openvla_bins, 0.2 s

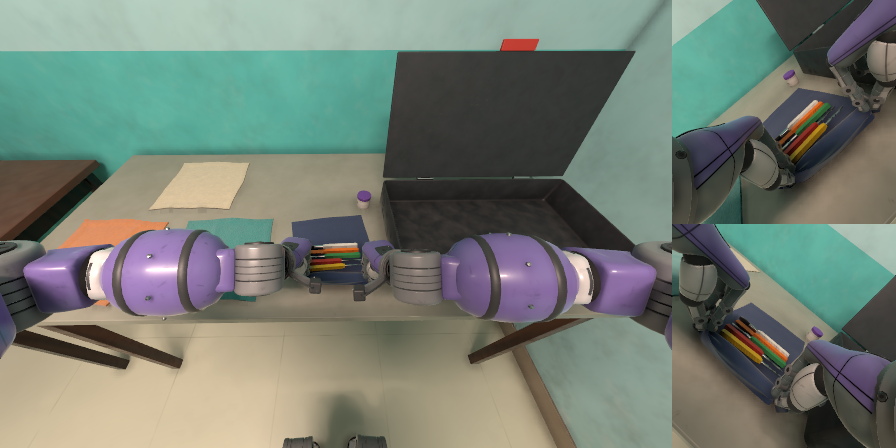R 81 120 536, -1 64 77, -17 -76 63, 0, tips 14 40 125, 25 47 125, 5 51 125, -10 43 56. L -78 115 539, 0 65 76, -17 75 -64, 0, tips 15 -37 125, 22 -48 125, 5 -48 126, -13 -47 122. Base. Head 0 49. Camera 520, 0 -66 -75

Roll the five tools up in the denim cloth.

127 121 127 114 128 125 0 128 128 128 128 128 128 128 128 128 128 128 128 127 124 128 116 127 127 0 128 128 128 128 128 128 128 128 128 128 128 128 128 128 128 128 128
